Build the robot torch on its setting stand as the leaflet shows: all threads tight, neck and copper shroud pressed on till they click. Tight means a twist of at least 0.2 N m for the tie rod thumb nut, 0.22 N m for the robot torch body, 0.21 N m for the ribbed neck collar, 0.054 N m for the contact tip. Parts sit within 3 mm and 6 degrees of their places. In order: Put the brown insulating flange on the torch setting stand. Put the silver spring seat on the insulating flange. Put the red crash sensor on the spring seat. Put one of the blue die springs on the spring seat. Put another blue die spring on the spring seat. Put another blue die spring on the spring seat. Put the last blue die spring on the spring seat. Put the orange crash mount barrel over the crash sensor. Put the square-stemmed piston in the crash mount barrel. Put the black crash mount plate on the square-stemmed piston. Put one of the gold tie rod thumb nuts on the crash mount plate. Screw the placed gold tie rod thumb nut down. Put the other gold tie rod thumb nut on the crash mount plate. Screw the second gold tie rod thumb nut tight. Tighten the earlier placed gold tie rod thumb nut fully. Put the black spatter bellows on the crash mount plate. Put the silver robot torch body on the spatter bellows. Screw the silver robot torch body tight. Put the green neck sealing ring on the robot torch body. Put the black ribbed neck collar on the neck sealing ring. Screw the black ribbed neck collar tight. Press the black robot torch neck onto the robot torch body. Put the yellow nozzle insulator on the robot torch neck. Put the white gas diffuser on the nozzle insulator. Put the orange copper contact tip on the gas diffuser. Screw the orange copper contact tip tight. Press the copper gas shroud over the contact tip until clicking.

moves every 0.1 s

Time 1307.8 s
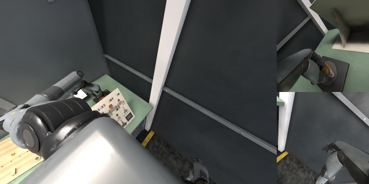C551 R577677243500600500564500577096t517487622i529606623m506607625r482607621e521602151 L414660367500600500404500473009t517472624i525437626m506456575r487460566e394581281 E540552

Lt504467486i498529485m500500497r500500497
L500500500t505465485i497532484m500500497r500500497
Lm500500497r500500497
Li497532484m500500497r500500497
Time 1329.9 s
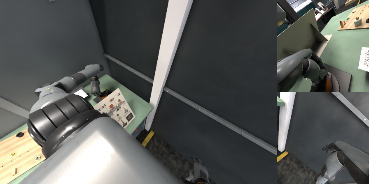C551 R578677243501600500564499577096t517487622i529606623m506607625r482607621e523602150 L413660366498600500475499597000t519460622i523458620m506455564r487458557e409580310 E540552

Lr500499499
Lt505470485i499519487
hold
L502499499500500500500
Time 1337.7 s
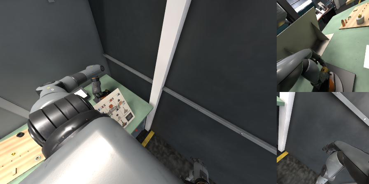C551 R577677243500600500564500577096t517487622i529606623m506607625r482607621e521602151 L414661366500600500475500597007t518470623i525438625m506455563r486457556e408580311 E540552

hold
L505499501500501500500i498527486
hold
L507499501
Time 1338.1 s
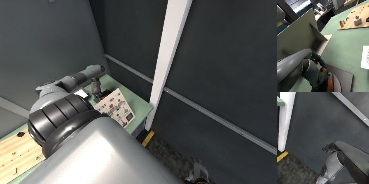C551 R577677243500600500564500577096t517487622i529606623m506607625r482607621e522602151 L414661366499600500477500597004t514469622i525442623m506455563r486457556e409579311 E540552

L502499500500500500500 B500500500
hold
hold
hold
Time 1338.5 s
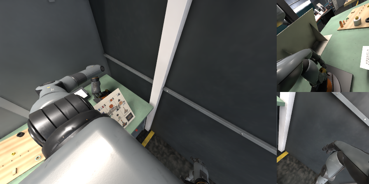C551 R577677243500600500564500577096t517487622i529606623m506607625r482607621e521602150 L413661366498600500477500597004t514469622i525442623m506455563r486457556e408579311 E540552

R501500499 Lt507474489i498522489
Lt503489497i499510497
Lt500501500i500499500
Lt500501500
Lt500501500i500499500
L502500500t500501500i500499500
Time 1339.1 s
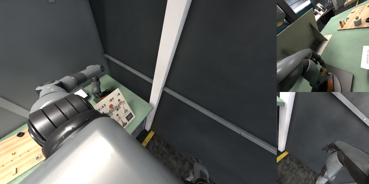C551 R577677243500600500564500577096t517487622i529606623m506607625r482607621e521602150 L414661366499600500477500597008t514471623i525439624m506455563r486457556e408579311 E540552

Lt500504500i500497500m500500501r500500501
Lt502506500i501492500m500501505r500501505
Li501491500m500502507
Lt502502501m500501507r500501505
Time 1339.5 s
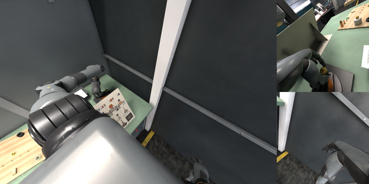C551 R577677243500600500564500577096t517487622i529606623m506607625r482607621e521602150 L414661366499600500477500597016t515477623i525432624m506456568r487458560e408579311 E540552

Li500499501m500500506r500501505
Lm500499504r500501505
Lt501500500m500499503
hold
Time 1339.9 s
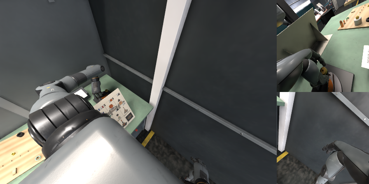C551 R577677243500600500564500577096t517487622i529606623m506607625r482607621e521602150 L414661366499600500477500597017t516477624i526431625m506456574r487459566e408579311 E540552

Lm500500501
hold
L504499501500493499500
L508499502500483499500
L507500501501475499500
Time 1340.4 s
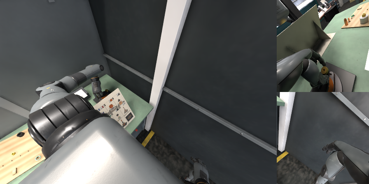C551 R577677243500600500564500577096t517487622i529606623m506607625r482607621e521602150 L416661367500600500465500594017t517477623i526431625m506456575r487459566e408580311 E540552

L503500500501470500500
L500499501500468500500
L499500501500467500500
L500501500500469499500
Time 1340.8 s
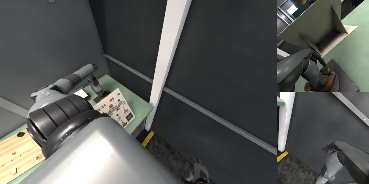C551 R577677243500600500564500577096t517487622i529606623m506607625r482607621e521602150 L416661367499600500426500567017t517477623i526431625m506456575r487459566e405581306 E540552

L500500500500472499500
L499499501501478500500
L499500501501484500500
L500500500500491500500
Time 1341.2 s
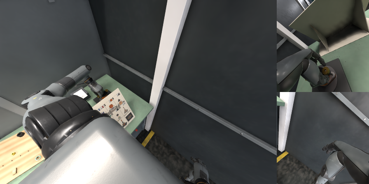C551 R577677243500600500564500577096t517487622i529606623m506607625r482607621e521602151 L416661368500600500407500538017t517477623i526431625m506456575r487459566e401582299 E540552

hold
hold
L498500500
L496500499
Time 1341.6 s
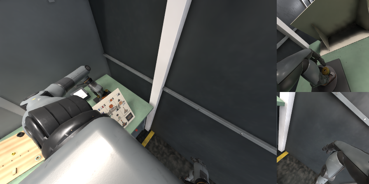C551 R577677243500600500564500577096t517487622i529606623m506607625r482607621e521602150 L416661367499600500407500535017t517477623i526431625m506456575r487459566e401582298 E540552

hold
L499500500
hold
hold
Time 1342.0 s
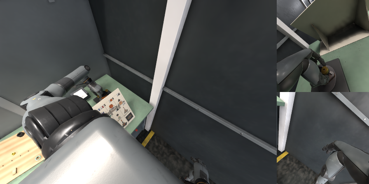C551 R577677243500600500564500577096t517487622i529606623m506607625r482607621e521602150 L415661367500600500407500536017t517477623i526431625m506456575r487459566e401582299 E540552

Lt500498500i500503500
Lt500495500i499506500
hold
Lt500496500i499506500
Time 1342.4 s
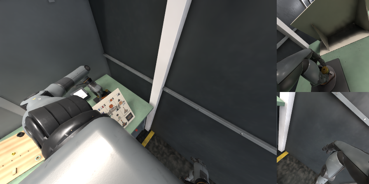C551 R577677243500600500564500577096t517487622i529606623m506607625r482607621e521602150 L415661367500600500407500536011t517473623i525435625m506456575r487459566e401582299 E540552

Lt500496500i500501500
Lt500496500
Lt501489497i499514495m500500499r500500499
Lt503478492i498527489m500500497r500500497
Lt503473489i497531485
Lt504472489i498531485m500500497r500500497
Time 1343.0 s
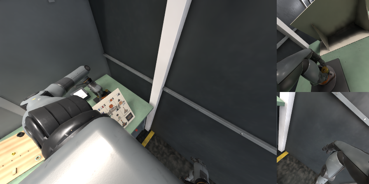C551 R577677243500600500564500577096t517487622i529606623m506607625r482607621e521602150 L415661367500600500407500536007t516470623i525438625m506456572r487459563e401582299 E540552

Lt505469487i497533483m500500497r500500497
Lm500500497
Lm500500497r500500497
Lm500500497
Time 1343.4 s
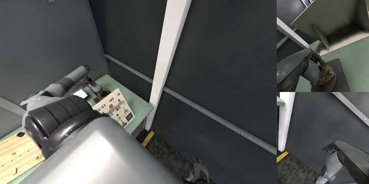C551 R577677243500600500564500577096t517487622i529606623m506607625r482607621e521602150 L415661367500600500406500535006t516470623i525438625m506456568r487459560e401582299 E540552

L500499500500504500500m500500497r500499497
L500499500500509500500e502496507
L500500500500511500500m500500497r500499498
L500500500500511500500
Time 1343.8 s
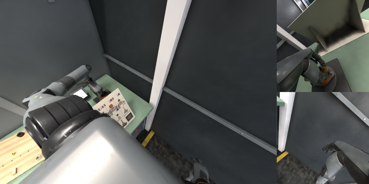C551 R577677243500600500564500577096t517487622i529606623m506607625r482607621e521602150 L415661367500600500411500546007t517470623i525438625m506456565r487458557e402581301 E540552

L500499500500511500500
L500499499500510500500
L500500499500508500500
L500500500500497500500
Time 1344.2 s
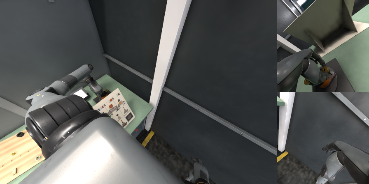C551 R577677243500600500564500577096t517487622i529606623m506607625r482607621e521602150 L415661367500600500417500555007t519470623i525437625m506456564r487458557e403581303 E540552

hold
hold
hold
hold
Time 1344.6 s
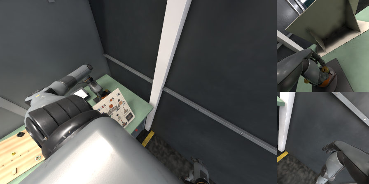C551 R577677243500600500564500577096t517487622i529606623m506607625r482607621e521602150 L415661367500600500414500551007t519470623i525438625m506456564r487458557e403581302 E540552

Lt500483495i498518493
Lt500499500i500501500
Lt500501500i500499500
Lt500501500i500499500
Lt500502500i500499500
Lt500502500i500498500
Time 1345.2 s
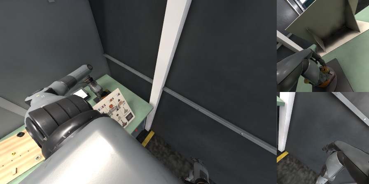C551 R577677243500600500564500577096t517487622i529606623m506607625r482607621e521602150 L415661367500600500414500552012t519473624i525434626m506456564r487458557e403581302 E540552

Lt499506499i500494499m500501504r500501504
Lt499504500m500501507r500502506
Lt499502500i500497500m500501507r500502506
Lm500499506r500500505
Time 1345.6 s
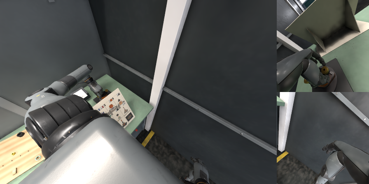C551 R577677243500600500564500577096t517487622i529606623m506607625r482607621e521602150 L415661367500600500414500552018t518477624i526429625m506457571r487460563e403581303 E540552

Li500501500m500499504r500500504
Lt499500500
hold
Lm500500501
hold
L500498500t500506500i500494500
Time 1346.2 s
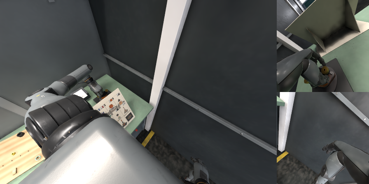C551 R577677243500600500564500577096t517487622i529606623m506607625r482607621e521602150 L415661367500600500414500552018t517477623i526430625m506456575r487460566e403581303 E540552

L500494500t500511500i501489500
L500489500i501490500
L500486499
L496482501500495500500
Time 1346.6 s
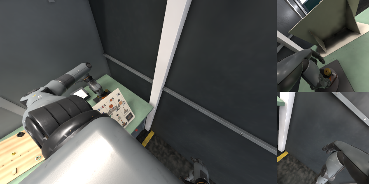C551 R577677243500600500564500577096t517487622i529606623m506607625r482607621e521602150 L415656367500600500414500551034t517488624i527419625m506456575r487460566e401579301 E540552

L490477504500485500500
L484479506500475500500
L477485508500467500500
L474490510500462500500e490495481
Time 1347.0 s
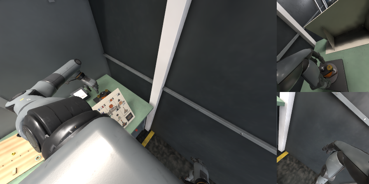C551 R577677243500600500564500577096t517487622i529606623m506607625r482607621e521602150 L407648371500600500401500512034t517488624i527419625m506456575r487460566e397576295 E540552

L473495511500461500500e491496480
L474499511501461500500e492499479
L474502510501461500500e492499479
L475505510501463500500e495502480
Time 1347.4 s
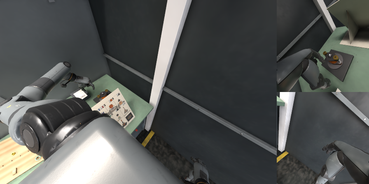C551 R577677243500600500564500577096t517487622i529606623m506607625r482607621e521602150 L395648375500600499411500454034t517488624i527419625m506456575r487460566e393575287 E540552

L476510509501465500500e496502484
L480514508501471500500e498503489
L487517505500481501500e501506494
L493514503500489501500
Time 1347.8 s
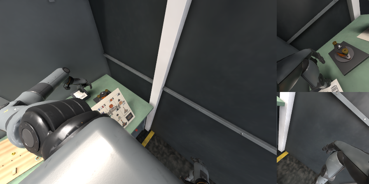C551 R577677243500600500564500577096t517487622i529606623m506607625r482607621e521602150 L388653378500600499434500425034t517488624i527419625m506456575r487460566e393576282 E540552

L498508501
hold
hold
hold
